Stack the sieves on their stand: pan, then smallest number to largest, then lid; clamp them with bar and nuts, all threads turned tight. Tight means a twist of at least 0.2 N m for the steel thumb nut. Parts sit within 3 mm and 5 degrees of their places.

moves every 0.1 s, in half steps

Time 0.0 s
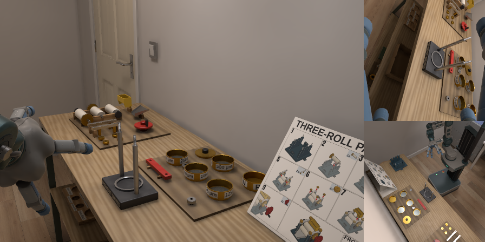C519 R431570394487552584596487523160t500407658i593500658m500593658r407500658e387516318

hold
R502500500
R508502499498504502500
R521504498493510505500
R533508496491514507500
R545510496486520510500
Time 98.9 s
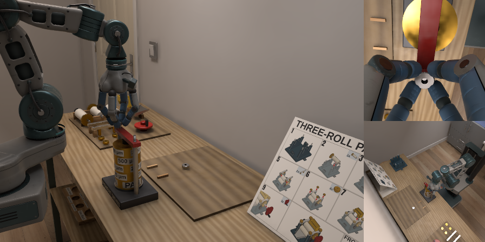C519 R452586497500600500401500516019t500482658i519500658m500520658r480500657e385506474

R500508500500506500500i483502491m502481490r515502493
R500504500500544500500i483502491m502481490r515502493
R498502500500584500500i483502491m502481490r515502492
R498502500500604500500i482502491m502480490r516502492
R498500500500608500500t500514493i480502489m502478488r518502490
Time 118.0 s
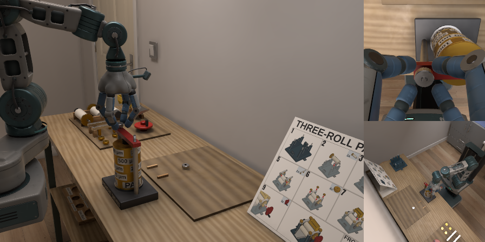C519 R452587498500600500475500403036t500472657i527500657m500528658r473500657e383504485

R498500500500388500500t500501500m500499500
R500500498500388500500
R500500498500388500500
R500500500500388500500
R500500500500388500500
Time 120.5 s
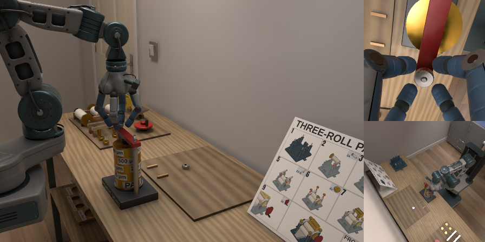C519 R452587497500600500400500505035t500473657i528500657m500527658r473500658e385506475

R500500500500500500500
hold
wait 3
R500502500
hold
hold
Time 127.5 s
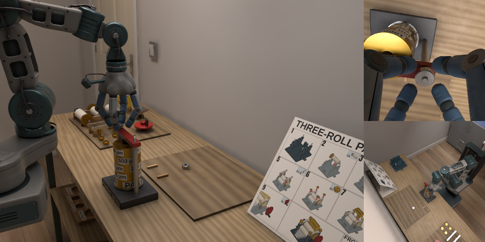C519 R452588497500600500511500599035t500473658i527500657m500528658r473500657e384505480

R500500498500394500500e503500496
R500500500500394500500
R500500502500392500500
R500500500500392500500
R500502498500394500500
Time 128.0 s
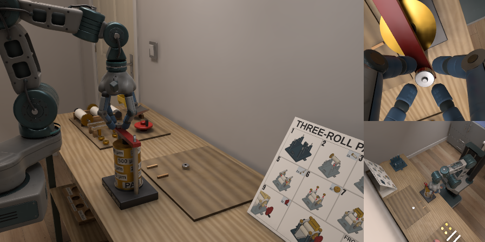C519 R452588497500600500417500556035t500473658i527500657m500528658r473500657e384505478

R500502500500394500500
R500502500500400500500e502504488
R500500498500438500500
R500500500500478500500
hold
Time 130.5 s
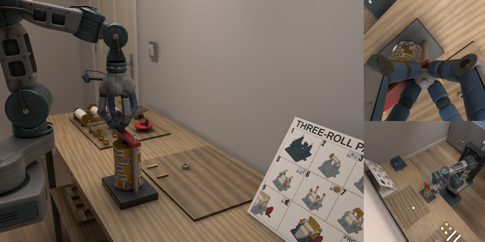C519 R451588497499600500587501550019t500482657i519500657m500520657r481500657e384505482

R502498498500608498500
R502498498500608500500
R502498498500608500500
R502498498500608500500
R502498498500606500500
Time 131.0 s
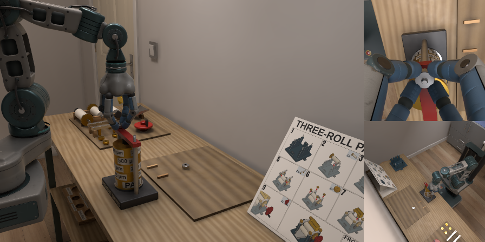C519 R451588498500600500589500455019t500482657i519500657m500520657r481500657e383504483

R502498498500606500500
R502496498500608500500
R500496498500608500500
R501498496500608500500
R501498496500608500500
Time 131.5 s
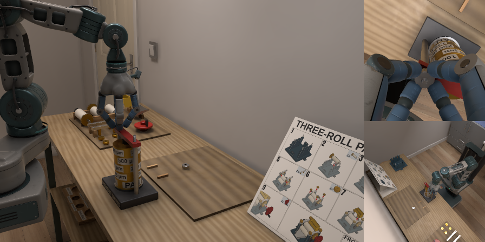C519 R452588498500600500514500401019t500482657i519500657m500520657r481500657e383504484

R500496498500608500500
R500498498500610500500
R500498498500612500500
R498498498498610500500
R500498498498602500500
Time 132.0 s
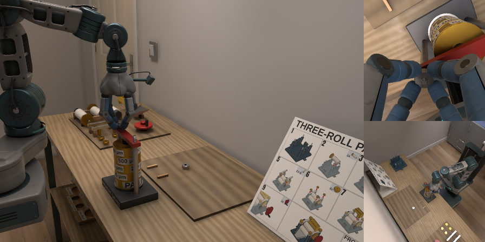C519 R452588498500600500432500427019t500481657i518500657m500520658r480500657e383504485

R498498500500566500500
hold
hold
R500500500500502500500
hold
Rt500512494i483500490m499480489r520500489
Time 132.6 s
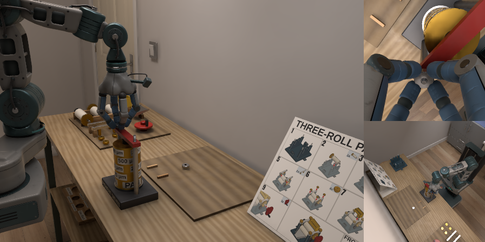C519 R452588497500600500410500457019t500482657i518500657m500520658r480500657e383504485

R498498500500498500500t500504498i494500497m500493497r507500497
R498496500500488500500t500499500i501500500m500501500r499500500
R500494500500450500500t500497500i503500500m500503500r497500500
R500494500500412500500t500495500i504500500m500505500r495500500
R500494500500392500500t500483499i517500499m500517499r483500499
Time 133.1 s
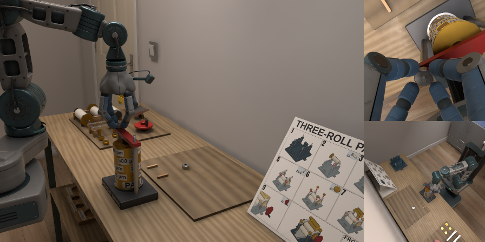C519 R452587497500600500438500422028t500477657i522500657m500524658r475500658e383504484

R500496500500388500500t500482500i519500500m500517500r483500500e499498504
R500496500500388500500t500487500i514500501m500513500r488500500
R498496500500388500500m500505500
R502496498500386500500
R502496498500386500500
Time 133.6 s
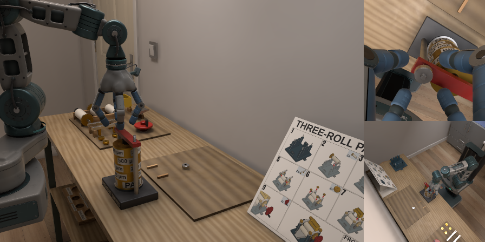C519 R452586497500600500536500407059t500461657i539500658m500539658r461500658e383504484

R500494500500388500500t500501500
R500494500500388500500
R500496500500388500500
R500496500500386502500
R500496500500386502500
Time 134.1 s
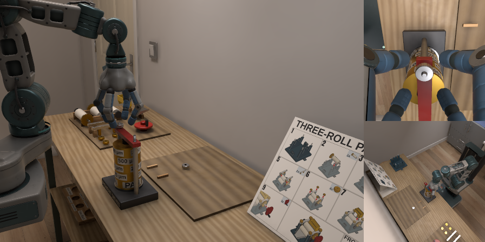C519 R452585497500600500599500484058t500462657i539500658m500539658r461500658e383504483

R502492500500394500500e498500502
R506468501501432496500
R510446504501470492500
R529450507503482484500
R547470510502480476500
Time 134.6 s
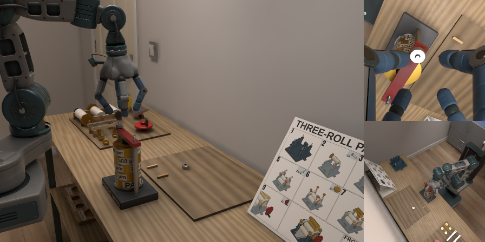C519 R456575498508600502595491531058t500462657i539500658m500539658r461500658e380505483

R554488514503476472500
R554498515501474470500
R554504515502474468500
R554506515500476467500
R554508514497476469500
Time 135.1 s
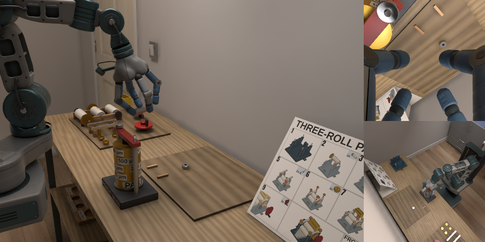C519 R472575503534594508579467551058t500462657i539500658m500539658r461500658e380505482

R556514516495474471500
R555526520492470474500
R551538521489468480500
R549550523486466485500
R545562524485466493500
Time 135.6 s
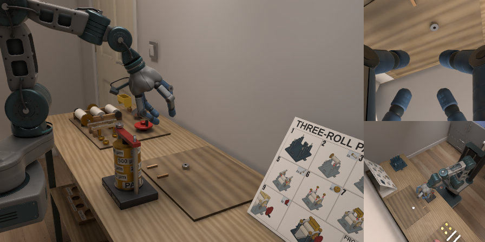C519 R486584508547588511555461574058t500462657i539500658m500539658r461500658e387504483

R538570525484466499500
R532572524483466503500
R528574523483464507500
R528576523484464509500
R530578524484466509500
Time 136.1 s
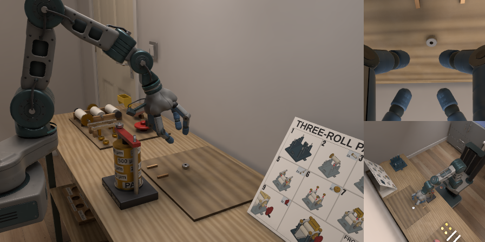C519 R494604515538592511529477593058t500462657i539500658m500539658r461500658e408506488

R528576523486466510500
R525566523488468508500
R521556518491474507500
R516540513493480505500
R508526510496488501500
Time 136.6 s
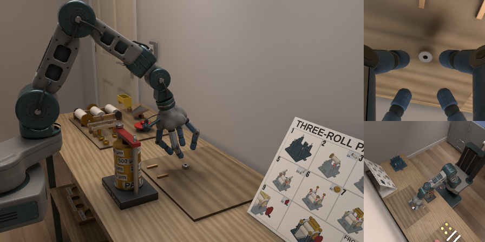C519 R499618519530595510508487599058t500462657i539500658m500539658r461500658e427512493

R503512505498494500500
R500504502500498500500
hold
hold
R510516502496500511500t500504500i494500500m500495500r505500500
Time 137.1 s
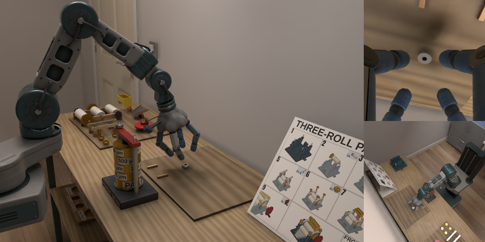C519 R500620520528595510505488599057t500462657i539500658m500539658r461500658e428513493

R517532505492500525500
R521546506491500531500t500504500i494500500m500495500r505500500
R517546505491500531500t500504500i494500500m500495500r505500500
R510542502491500527500t500504500i494500500m500495500r505500500
R508536501494500521500t500504500i494500500m500495500r505500500
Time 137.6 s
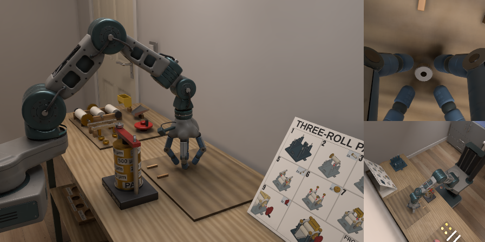C519 R503632521503600501507499600043t500469657i529500658m500531658r469500657e446523497

R504526501t500504500i494500500m500495500r505500500
R500516500t500504500i494500500m500495500r505500500
R500506500500500500500t500504500i494500500m500495500r505500500
Rt500504500i494500500m500495500r505500500
Rt500504500i494500500m500495500r505500500
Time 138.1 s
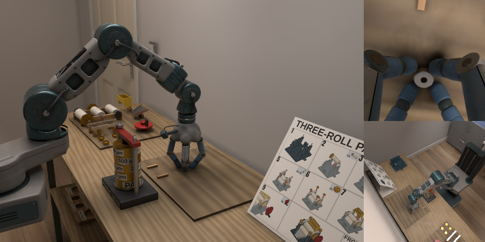C519 R504634521500600500507500600030t500475657i521500658m500524658r476500658e450527498

R500500500t500504500i494500500m500495500r505500500
Rt500504500i494500499m500495500r505500500
Rt500504500i499500499m500495500r500500499
R500502500t500505500m500499500r500500499
Rt500504498i490500496m500493496r509500496
R500500500t500508495i481500491m500484491r518500492
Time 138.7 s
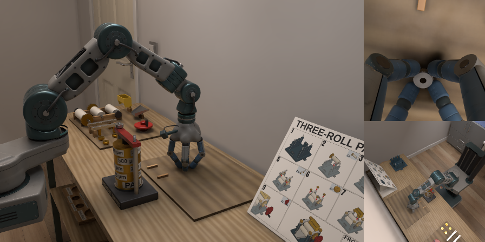C519 R504634521500600500507500600022t500479658i519500658m500520658r477500658e450527498

R500492500t500513492i474500486m500476486r525500487e491500503
R500478500m500477487
R500460500
R500450500
R500452498
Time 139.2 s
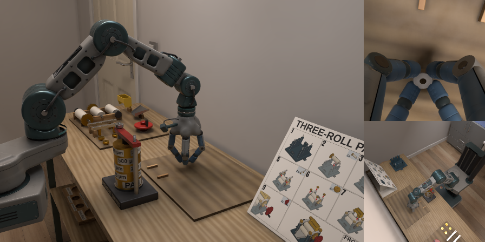C519 R504627521500600500507500600019t500480656i517500658m500519657r479500657e447524497

R500462500
R500478500
hold
R500500500
hold
R498496498500498498500
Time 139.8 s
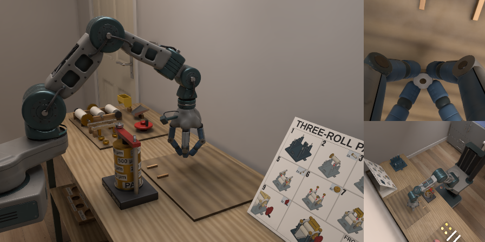C519 R504622521500600500507500600019t500480656i517500658m500519657r479500657e445522496

R491480492501492492500
R484460489502484486500
R476444484503478480500
R473434479504474478500
R472430477502472476500
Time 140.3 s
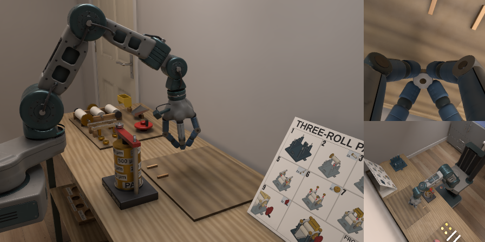C519 R499611518513599504492497600019t500480656i517500658m500519657r479500657e431512492

R472430477500474474500
R469432478500474474500
R472432477498474475500
R472432477496474475500
R470432474494472477500e406490480
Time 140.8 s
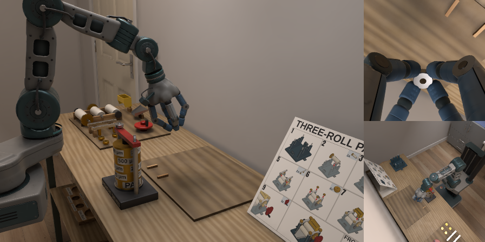C519 R493594512533594510469501595019t500480656i517500658m500519657r479500657e406504484

R465434468491472480500
R462436459489470484500
R461446445487470494500
R458458436485470505500
R459476432483472517500
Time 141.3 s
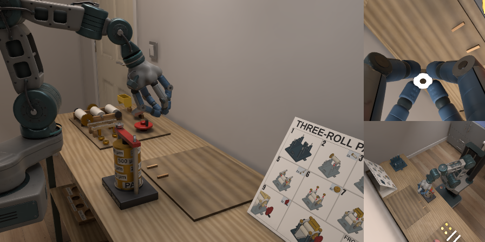C519 R482577500542590512443515581019t500480656i517500658m500519657r479500657e385505479

R463488433481476525500
R467496433483478528500
R469500434487480530500
R469502434486480532500
R470504438489482531500
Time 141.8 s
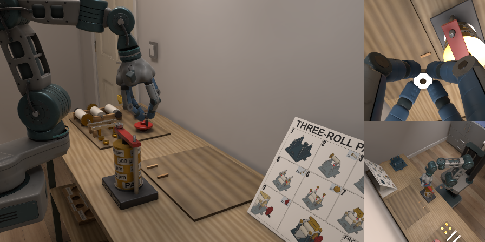C519 R472576482518598505425510565019t500480656i517500658m500519657r479500657e389506478

R473506447491484527500
R480506454492486523500
R487510467493490517500
R491512482496494511500
hold
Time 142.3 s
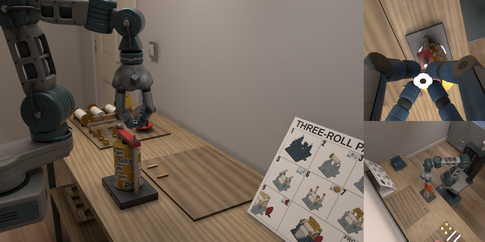C519 R467578472501600501417501556019t500480656i517500658m500519657r479500657e395505477

R498502498
hold
Rt500512495i476501486m499477487r524501488
R500502500
R500514500i476501486m499477487r523501488
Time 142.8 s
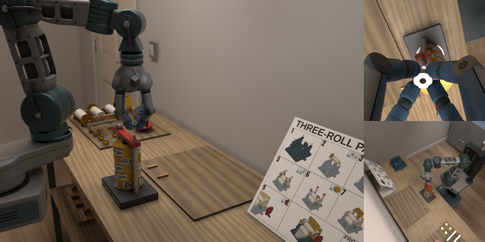C519 R467578471500600500417500555019t500480656i517500658m500518657r479500657e395505477

R500522498t500512494i476501486m499477487r523501488
R500524498i476501486m499477487r524501488
R500522500i476501486m499477487r524501488
R500520500i476501486m499477487r524501487
R500514500i476501486m499477487r523501487
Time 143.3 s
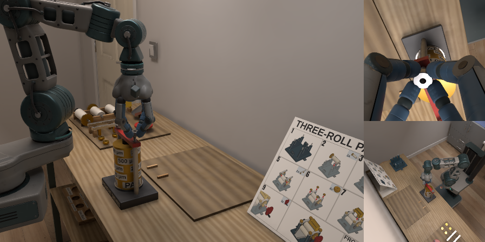C519 R466585471500600500417500555019t500480656i517500658m500518657r479500658e396505476

Ri476501486m499477487r524501487
Ri476501486m499477487r523501487
Ri476501486m499477487r523501488
Ri476501486m499477487r523501487
R500502500i476501486m499477487r523501487
R500506500i476501486m499477487r523501487
R500510500i476501486m499477487r523501488
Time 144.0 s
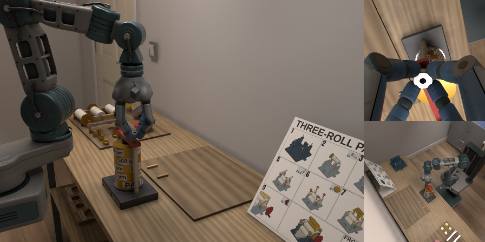C519 R466586471500600500417500555019t500480656i517500658m500518657r479500658e396505477

R500510500i476501486m499477487r523501488
R500508500500514500500i476501486m499477487r523501488
R500504500500552500500i476501486m499477487r523501487
R502502500500590500500i476501486m499477487r523501487
R502502502500606500500i476501486m499477487r523502487
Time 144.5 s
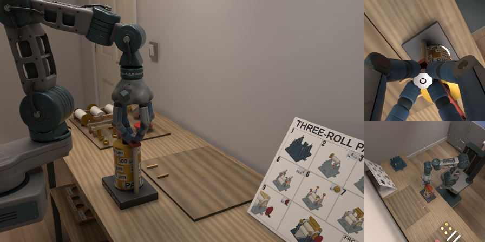C519 R466587471500600500433500574019t500480656i517500658m500518657r479500658e397505477

R502502500500608500500i476502486m499477487r523502488
R502502500500610500500i476502486m499477487r523502488
R504502501500610500500i476502486m499477487r523502488
R504502501500608500500i476502486m499477487r523502488
R504502501500608500500i476502486m499477487r523502488
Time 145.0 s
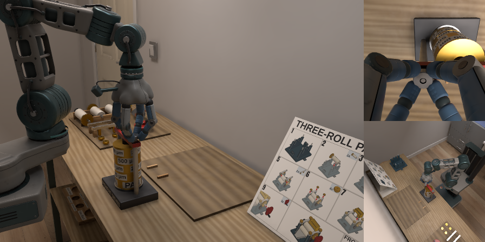C519 R466587472500600500535500594019t500480656i517500658m500518657r479500657e397504479

R504502501500610500500i476502486m499477487r523502488
R504502501500610500500i476502486m499478487r523502488
R504502499500608500500i476502486m499478487r523502488
R504502499500608500500i476502486m499478487r523502488
R504502499500610500500i476502486m499478488r523502488
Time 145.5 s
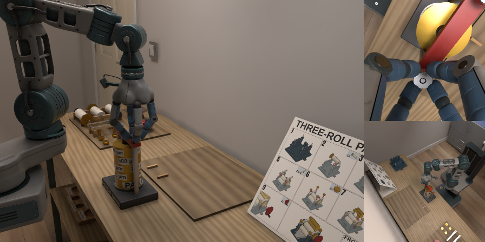C519 R467587472500600500598500522019t500480656i517500658m500518657r479500657e397504480

R504502499500610500500i476502486m499478488r523502488
R503502496500608500500i476502486m499478488r523502488
R503502496500608500500i476502486m499478488r523502488
R503502496500610500500i476502486m499478488r523502488
R503502496500610500500i476502486m499478488r523502488
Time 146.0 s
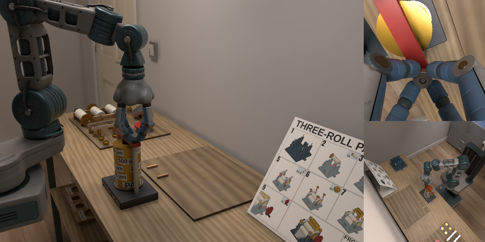C519 R467587472500600500578500437019t500480656i517500658m500518657r479500657e398504481

R503502496500608500500i476502486m499478488r523502488
R501502496500608498500i476502486m499478488r523502488
R500502498500610498500i476502486m499478488r523502488
R500502498500610500500i476502486m499478488r523502487
R500502498500608500500i476502486r523502487
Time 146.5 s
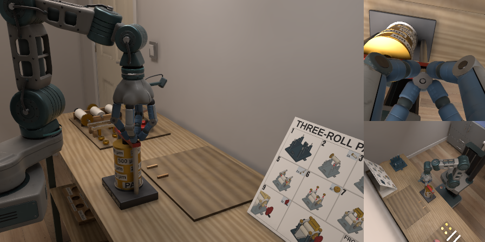C519 R467587471500600500480500402019t500480656i517500658m500518657r479500658e398504482

R500502498500608500500i476502486r524502487
R500502498500608500500i476502486r524502487
R500502498500608500500i476502486m499478487r524502487
R500502500500610500500i476502486m499478487r524502487
R500502500500596500500i476502486m499478487r524502487
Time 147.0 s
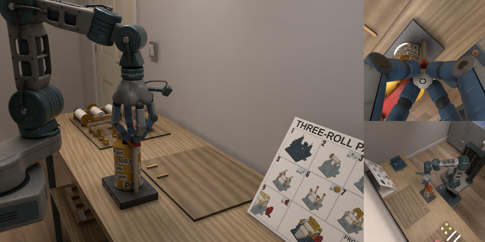C519 R467587471500600500407500464019t500480656i517500658m500518657r479500657e398504482

R500502500500556500500i476502486m499478487r524502487
Ri476502486m499478487r524502487
Ri476502486m499478487r524502487
Ri476502486m499478487r524502487
Rt500508497i484501492m499485493r516501493
R502502500500494500500t500502499i496500498m500496498r504500498
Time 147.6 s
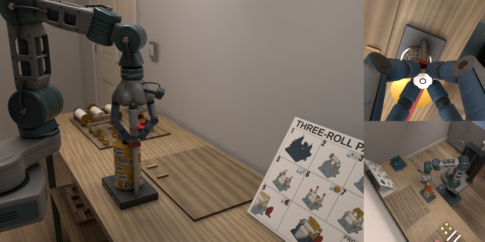C519 R467587471500600500401500488019t500480656i517500658m500518657r479500658e398504482

R502502500500478500500t500498500i502500500m500502500r498500500
R502502500500440500500t500496500i504500500m500503500r497500500
R502500500500404500500t500494500i508500500m500506500r495500500
R500498500500388500500t500494500i510500499m500507499r495500499
R500498500500388500500t500497501i507500500m500506500
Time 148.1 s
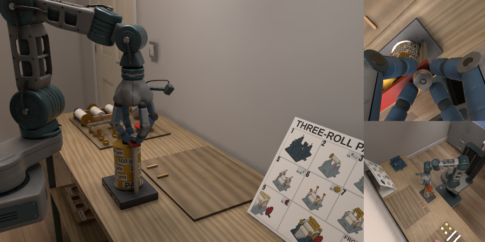C519 R467587471500600500425500434032t500474657i525500658m500525657r474500658e398504482

R500500502500388500500i503500500m500503500r499500500e499500506
R500500502500388500500
R500498502500388500500
R502498500500390500500
R502500498500390500500
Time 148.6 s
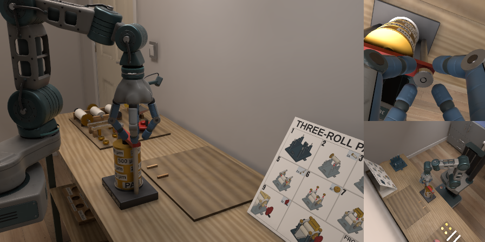C519 R467587471500600500508500400035t500473658i528500658m500527657r473500658e398504482

R500500500500388500500
R500500500500388500500
R500500500500388500500
R500500500500388500500
R500500500500388500500
